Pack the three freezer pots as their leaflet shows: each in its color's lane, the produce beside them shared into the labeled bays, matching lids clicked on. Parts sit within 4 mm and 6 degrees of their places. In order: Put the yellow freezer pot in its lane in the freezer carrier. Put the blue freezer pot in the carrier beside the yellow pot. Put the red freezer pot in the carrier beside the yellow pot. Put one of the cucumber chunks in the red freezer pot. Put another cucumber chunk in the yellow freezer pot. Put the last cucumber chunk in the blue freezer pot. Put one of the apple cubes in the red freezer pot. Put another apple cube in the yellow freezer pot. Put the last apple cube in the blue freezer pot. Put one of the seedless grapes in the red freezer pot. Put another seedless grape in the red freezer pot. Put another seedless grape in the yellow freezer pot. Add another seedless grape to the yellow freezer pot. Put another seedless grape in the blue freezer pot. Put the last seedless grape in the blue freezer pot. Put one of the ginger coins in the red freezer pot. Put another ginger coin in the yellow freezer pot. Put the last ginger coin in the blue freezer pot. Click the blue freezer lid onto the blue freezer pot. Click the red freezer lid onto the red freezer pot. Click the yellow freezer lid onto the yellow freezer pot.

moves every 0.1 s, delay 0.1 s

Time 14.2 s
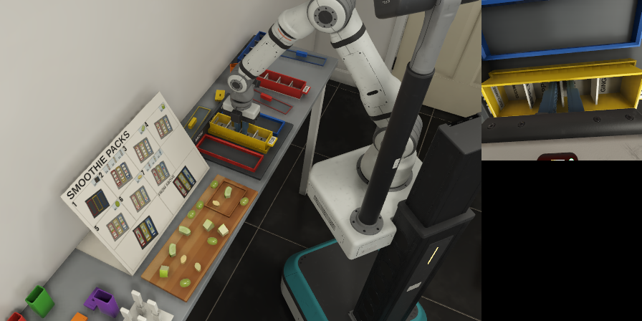C549 R503784524500600500590500455014e556652500

R501467501500500500510
R502468509500499500500
R503473519500497500500
R504478534500492499500
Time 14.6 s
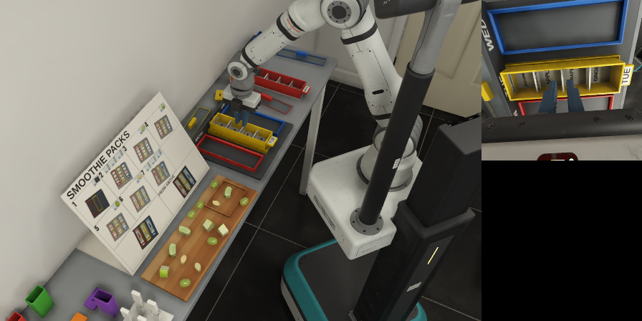C549 R503772525500600500590500456018e563647498

R506482545501486499500
R507487552501481499500
R507491555502478500500
R507494556502476500500
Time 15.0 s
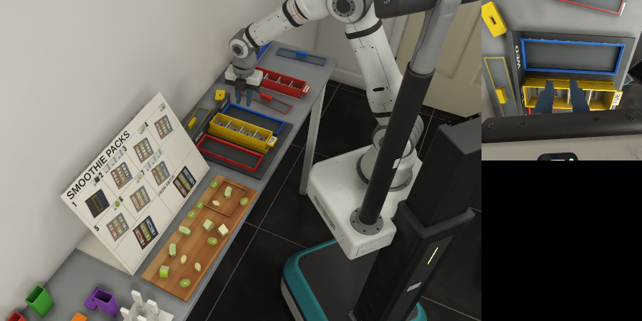C549 R505764542500600501596500472024e567647503

R507497556502475500500
R507499556502475500500
R507500556503476500500
R507499556503476500500
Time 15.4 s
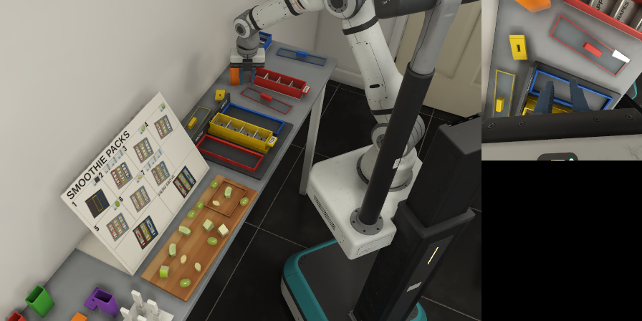C549 R507763565500600502600500506024e566651513

R507499556502476500500
R506500556502475501500
R506501556502475501500
R507501556502476501500
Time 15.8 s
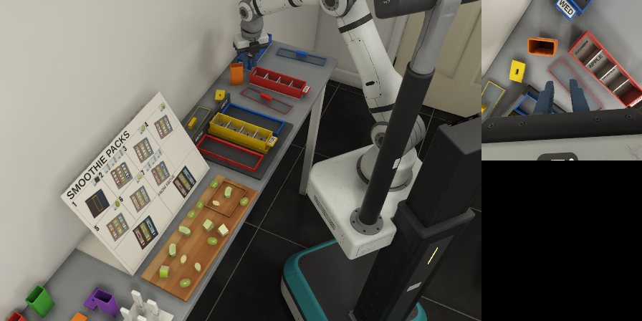C549 R510763588498600505592500539024e566658525

R506501556502476501500
R506504556502476501500
R506506555502476501500
R507510554502476501500
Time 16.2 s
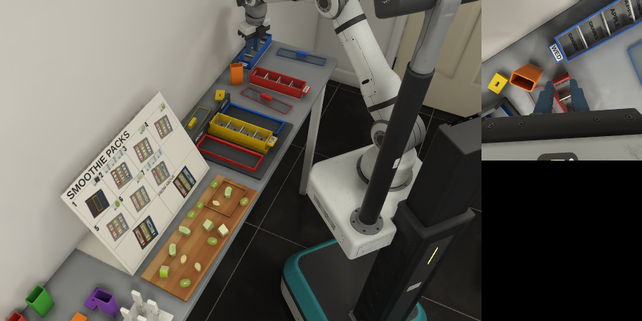C549 R512763611495600505573500568024e566668538

R506513553502477502500
R506517548501482501500
R505520541501488501500
R503521528501493501500
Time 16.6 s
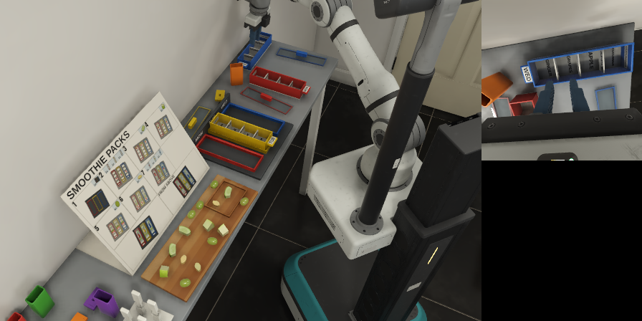C549 R515769632492600504549501587024e565685552

R501518515
R500510506501499500500
R500503502
hold
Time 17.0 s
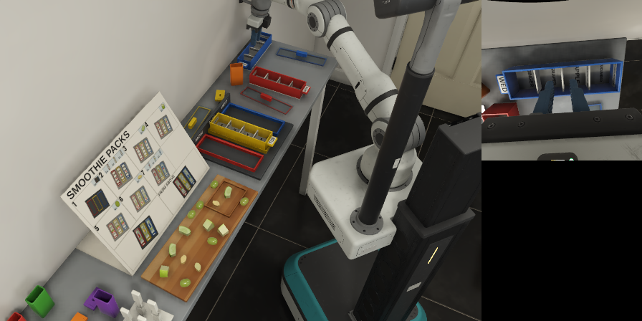C549 R516776640491599504543500590024e565696558

hold
hold
R500505499
R501511499
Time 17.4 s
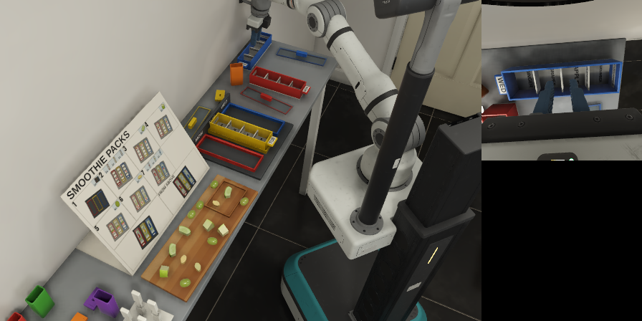C549 R516776640491599504543500590024e565696558

R501520499
R500524500
R500522500
R500516500500501500476
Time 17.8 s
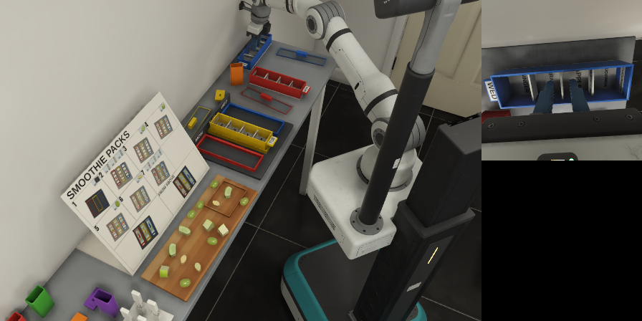C549 R516784640491599504543500590024e564699559

R500508500
R500504500500500500500
hold
hold
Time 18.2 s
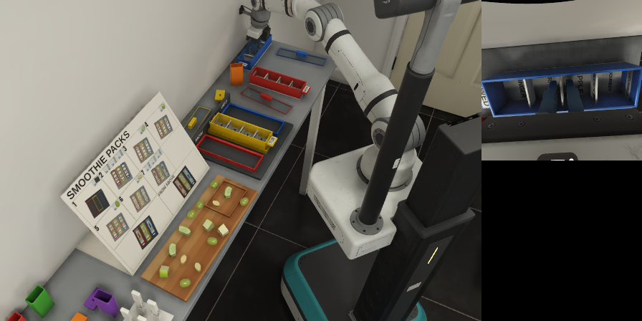C549 R516788640491599504544500590009e564701559

hold
hold
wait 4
R501499499
hold
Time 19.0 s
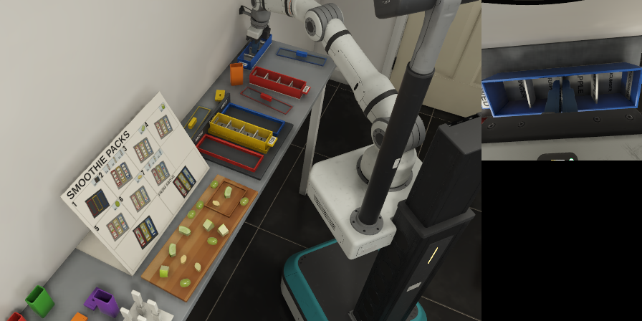C549 R516788640491599504544500590002e564701559

hold
hold
R500489500
R500477498500499500500
R500462493500495500500
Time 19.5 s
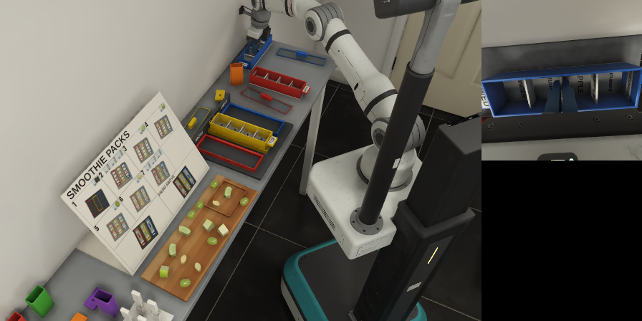C549 R516787640491599504544500590002e564700559

R500455486500489500500
R499452478500484500500
R499456471500480500500
R498464464500478500500
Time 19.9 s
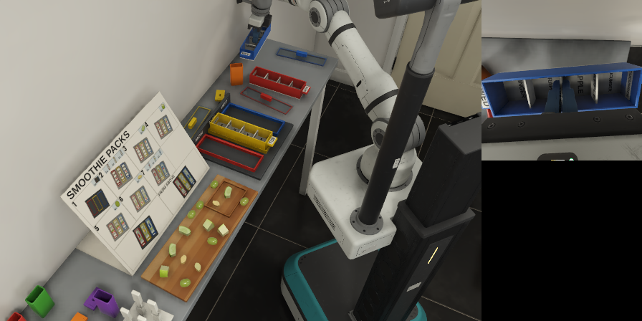C549 R516770635490599503531500595002e566688554

R498473459500478500500
R498484455500478500500
R498491453500478500500
R497497449499477500500
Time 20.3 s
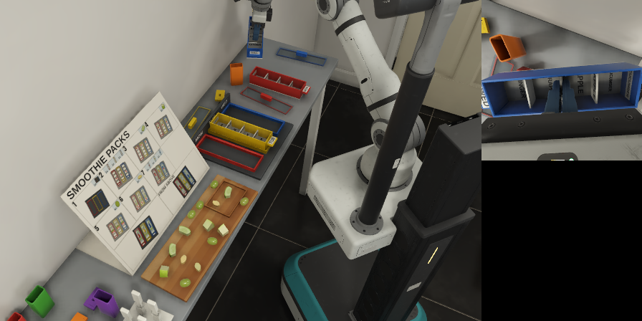C549 R515759619489599501501499600002e568672543

R497499445499476500500
R497500441500474499500
R498499441500474500500
R498500441500474500500
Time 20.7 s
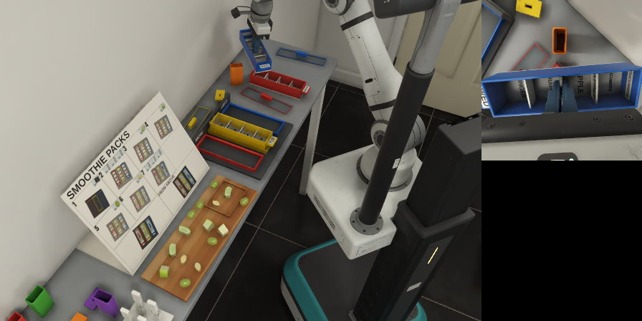C549 R514758597490599497467500594002e570660531

R498501442499474500500
R497504442499474500500
R498507442500474500500
R498511443500475500500
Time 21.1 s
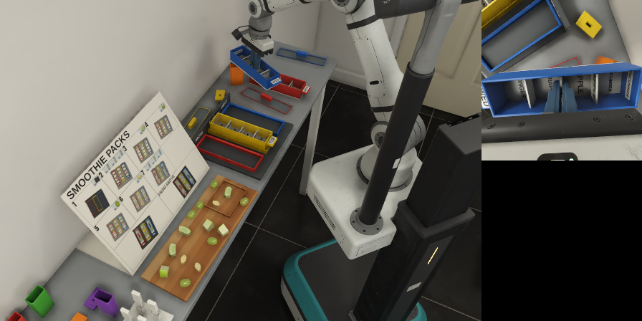C549 R513759573492599493435500576002e571651518

R498513445500476499500
R498517452499481499500
R499521460499487500500
R499525473500493501500
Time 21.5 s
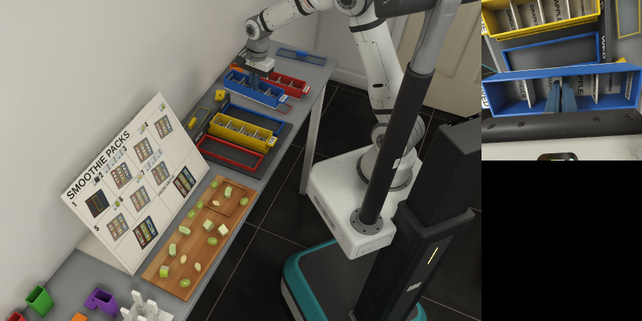C549 R513764551495600492414500550002e571647509

R499528484500497500500
R499527494
R500523499
R500513500
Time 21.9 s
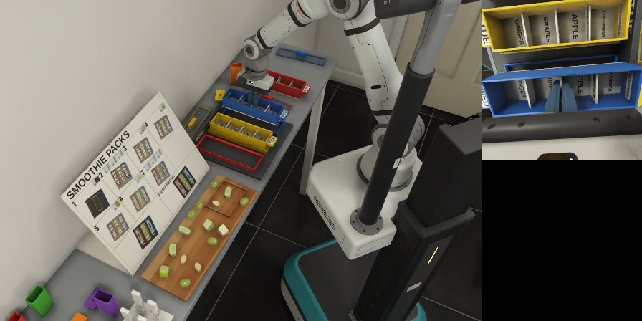C549 R512775543496599491411500545002e566650509

hold
R500500500
hold
hold
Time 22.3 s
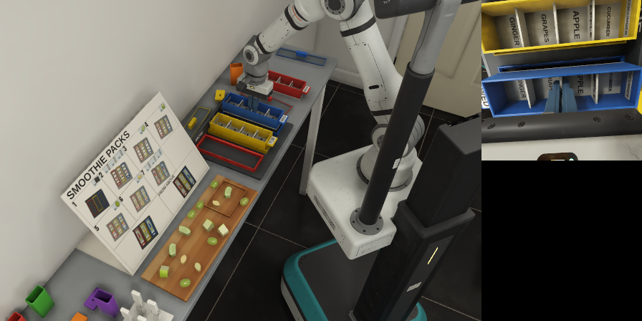C549 R512779543496599491411500545002e565651511

hold
R500500499
R499502498500499500500
R499504498
R499505499
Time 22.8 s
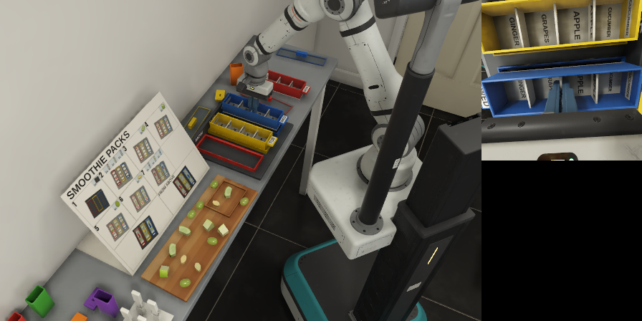C549 R512780543496599491410500544002e564651511

R500505499
R500505500
R500506500
R500506500
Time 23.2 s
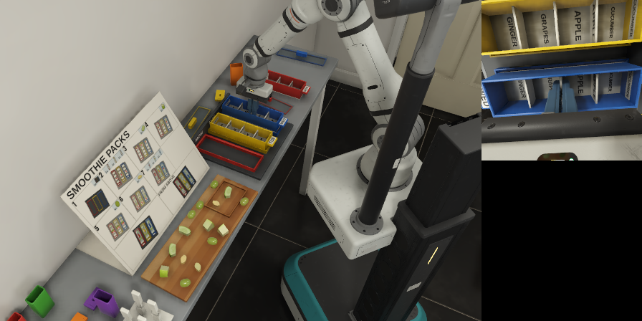C549 R512782543496599491410500544002e563652511

R500505500
R500503500
R500502500500500500512
hold
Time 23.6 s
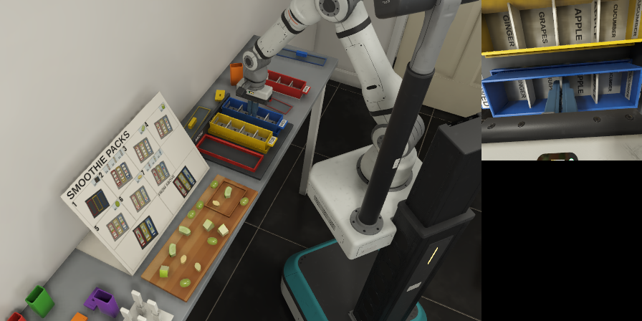C549 R512784543496599491410500544002e562653512

hold
hold
hold
hold
R500491500
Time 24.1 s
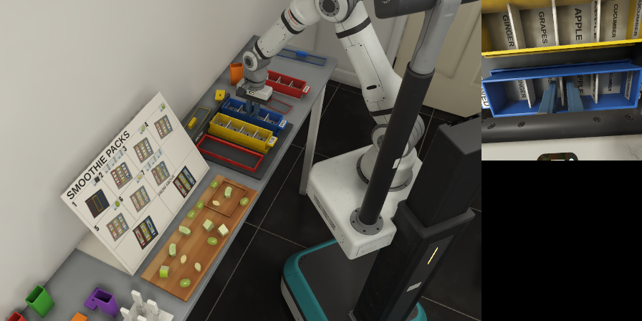C549 R512784543496599491410500544014e562654512

R500481500
R501472500
R502470501500500500510
R506475510
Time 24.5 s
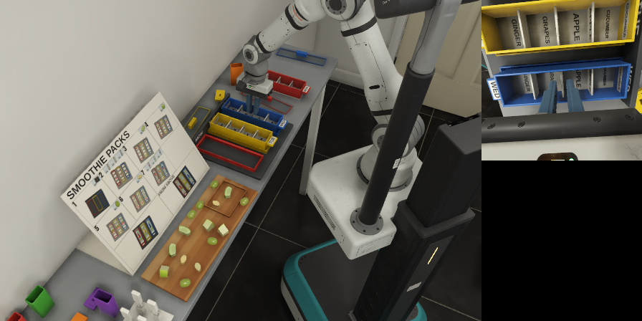C549 R512776543496599491410500544014e565651510

R511484522501500500500
R518492536502501499500
R523495545503501499500
R526498549503500498500
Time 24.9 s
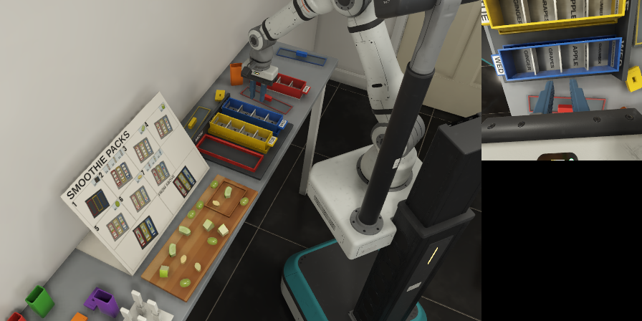C549 R517770553496600493411500545024e570648511

R526500550503500498500
R525501551503500498500
R526503550504500498500
R525507548504500498500
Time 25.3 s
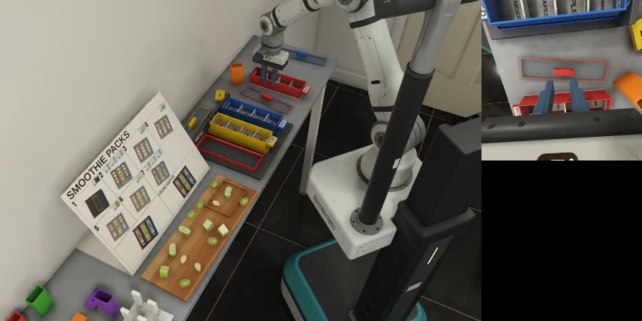C549 R528770574498600496411500545024e573651519

R523510544
R516512533502501499500
R510513520
R504508508
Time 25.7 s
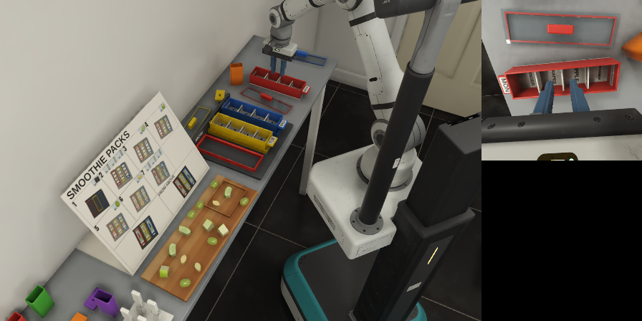C549 R536774590500600499411500545024e575656529

hold
hold
hold
hold
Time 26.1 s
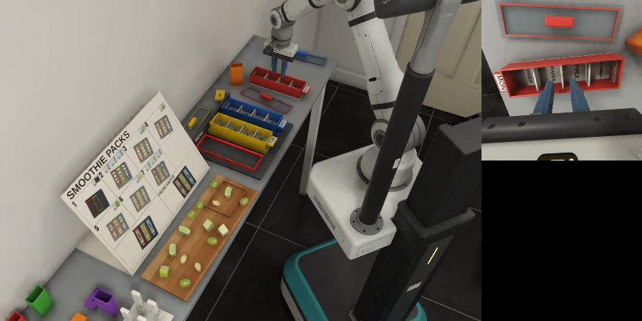C549 R536776591500600500411500545024e575657531

R500500500
R500503499
R499509498500499500500
R498516498
R499523499
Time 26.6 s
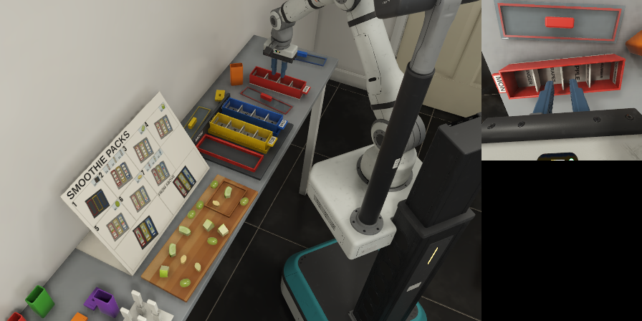C549 R536777591500600500411500545024e574658531

R500523500
R500519500
R500512500500500500476
R500506500
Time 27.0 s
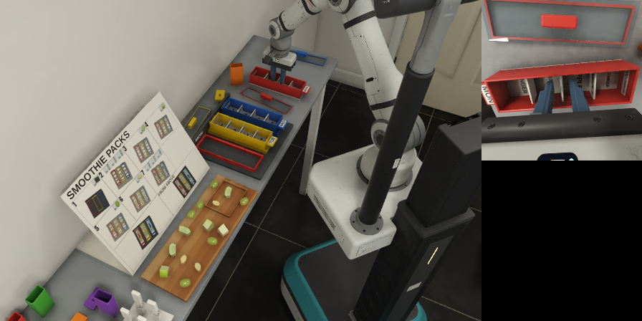C549 R536786591500600500410500545024e572661535

R500502500
hold
hold
hold
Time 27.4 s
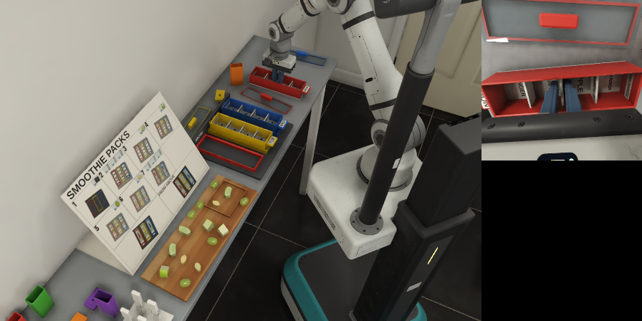C549 R536788591500600500410500545005e571662535

hold
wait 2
R500491498
R500482494
R499474483
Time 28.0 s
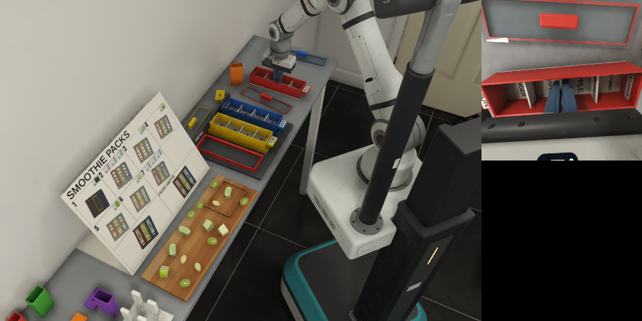C549 R536787590500600500410500545002e572662535

R498472472
R496474460
R494477452500500500500
R491482447
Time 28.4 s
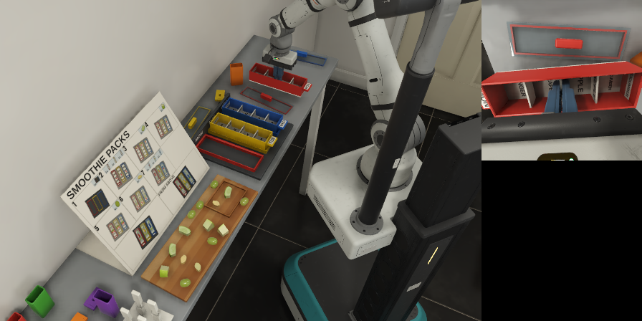C549 R535776580500600500410500545002e575653525

R489486446
R486490446
R483493446
R479495447
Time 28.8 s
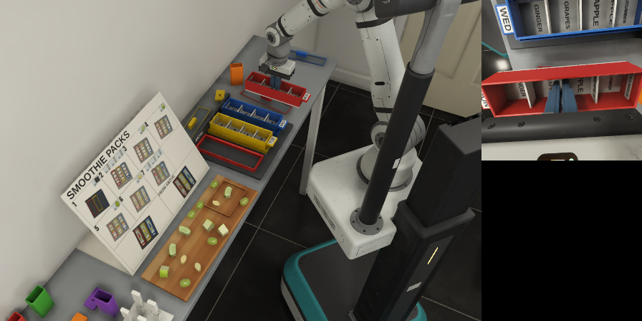C549 R531770559500600501410500545002e577646511

R476497448
R473499450
R471500451
R468500453
